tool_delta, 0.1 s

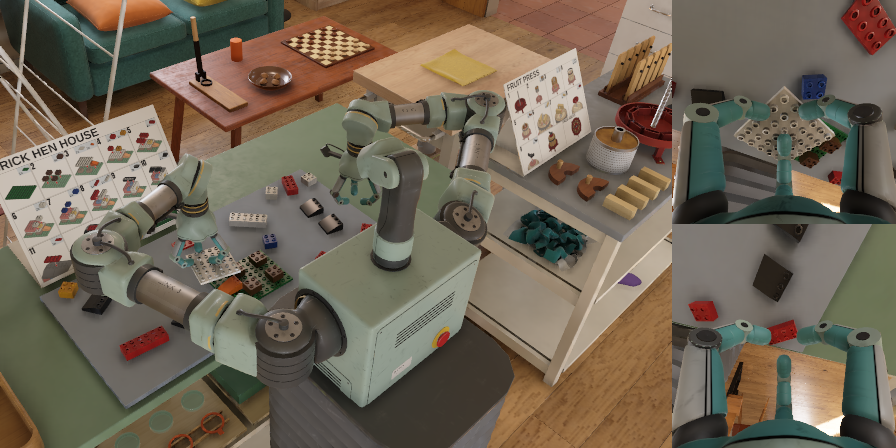R 102 1014 1274, 0 100 0, 86 0 51, 32, tips 0 -24 133, 21 12 133, -21 12 132. L -254 1045 1072, -1 100 0, -26 0 97, 38, tips 0 26 133, 22 -13 132, -26 -14 133. Base. Camera 1965, 4 65 76, 100 -6 0

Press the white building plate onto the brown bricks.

R500500500500500500501t500500500i500500500m500500500 L439497503501499485485t500492496i488506493m512507494 B500500500
